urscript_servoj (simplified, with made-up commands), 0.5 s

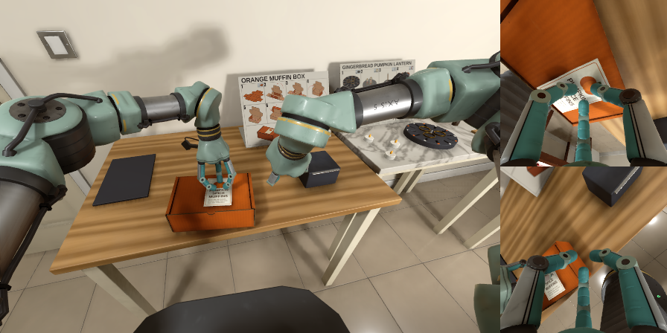R joints 115 36 -104 128 -136 100 48, 491 -151 180, 51 -7 -86, -84 -26 -48, 23, tips 0 -20 146, 17 9 146, -17 10 146. L joints 102 7 -108 65 -94 100 19, 549 13 101, -16 -6 -99, 99 -6 -16, 24, tips 0 21 146, 17 -10 146, -17 -10 146. Torso joints 281. Base. Head -8 40. Camera 109 -14 526, 76 -11 -64, -15 -99 0
right: servoj([1.9988, 0.6252, -1.8132, 2.2306, -2.3730, 1.7534, 0.8375])
right: rq_move(213)
right: set_thumb([0.000, -0.020, 0.146])
right: set_index([0.017, 0.009, 0.146])
right: set_middle([-0.017, 0.010, 0.146])
left: servoj([1.7793, 0.1307, -1.8841, 1.1382, -1.6323, 1.7449, 0.3365])
left: rq_move(212)
left: set_thumb([0.000, 0.021, 0.146])
left: set_index([0.017, -0.010, 0.146])
left: set_middle([-0.017, -0.010, 0.146])
set_torso([0.281])
set_base([0.000, 0.000, 0.0000])
set_head([-0.1462, 0.6918])

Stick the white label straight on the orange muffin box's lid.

right: servoj([2.0150, 0.6880, -1.8005, 2.1693, -2.3070, 1.7859, 0.8255])
right: rq_move(212)
right: set_middle([-0.018, 0.010, 0.146])
left: servoj([1.8197, 0.1683, -1.9042, 1.4196, -1.8081, 1.5702, 0.6685])
left: rq_move(199)
left: set_thumb([0.000, 0.031, 0.150])
left: set_index([0.017, -0.009, 0.146])
set_base([0.000, 0.000, -0.0003])
